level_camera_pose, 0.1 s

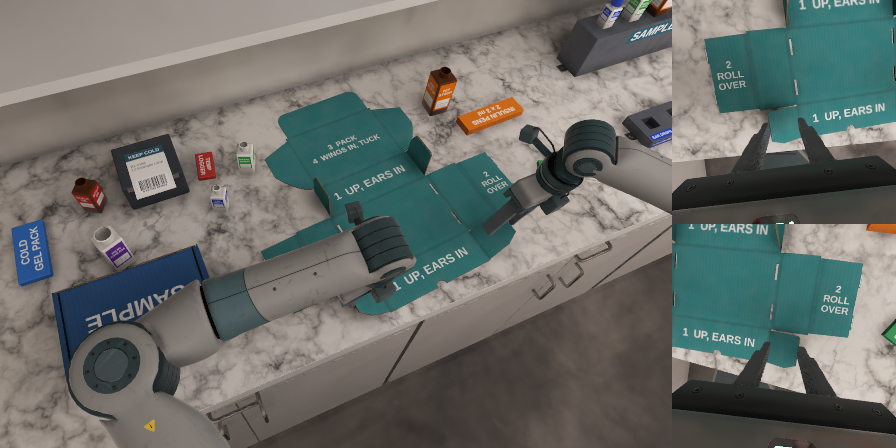R 377 817 501, -17 98 7, 87 12 48, 52. L 97 817 346, 3 98 18, 87 -11 48, 52. Base. Camera 872, 5 86 51, 100 -5 0
R594704375483598507587512548052 L524704336503598518587489548052 B500500500

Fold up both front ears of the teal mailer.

R593703375478598504586517548050 L525703337508597521586482548050
